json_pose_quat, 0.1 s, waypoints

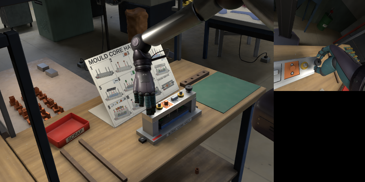R 522 224 130, 0 0 -100, -89 46 -1, 34, tips 15 22 124, 24 72 125, 7 71 125, -10 40 66, -22 39 59. Base. Camera -212 664 702, 76 -41 -50, -50 -87 -6
{"arm": {"position": [0.522, 0.224, 0.130], "rotation": [0.000, -0.522, 0.853, -0.003], "gripper": 0.034, "thumb": [0.015, 0.022, 0.124], "index": [0.024, 0.072, 0.125], "middle": [0.007, 0.071, 0.125], "ring": [-0.010, 0.040, 0.066], "little": [-0.022, 0.039, 0.059]}, "base": [0.000, 0.000, 0.000]}

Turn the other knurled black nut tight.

{"arm": {"position": [0.523, 0.224, 0.130], "rotation": [-0.001, -0.518, 0.855, -0.002], "gripper": 0.032, "thumb": [0.015, 0.025, 0.124], "index": [0.024, 0.069, 0.125], "middle": [0.007, 0.069, 0.125], "little": [-0.021, 0.040, 0.058]}, "base": [0.000, 0.000, 0.001]}
